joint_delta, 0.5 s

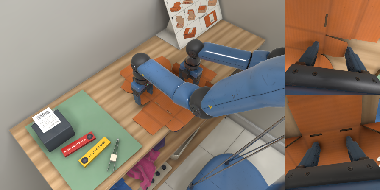R joints -19 12 76 0 -88 -70, 480 -74 15, 0 0 -100, -100 0 0, 68. L joints -7 25 61 4 -85 7, 573 138 33, 0 -7 -100, 0 100 -7, 69. Torso joints 790. Base. Camera 94 630 890, 44 -45 -78, -72 -69 -1

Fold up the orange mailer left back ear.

R501504479502516497501 L435521522504460568499 T499 B500500500
